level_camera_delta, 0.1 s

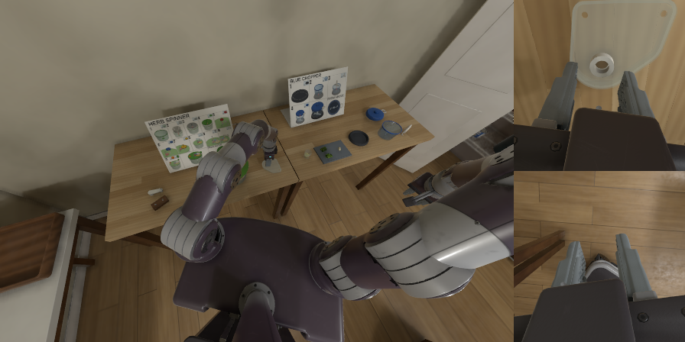R 544 556 225, 29 94 18, 54 -1 -84, 34. L 59 821 552, 0 100 0, 11 0 -99, 44. Base. Camera 871, 0 86 51, 100 0 0

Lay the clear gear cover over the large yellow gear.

R500500500500500500500 L505515499500501500500 B500500500
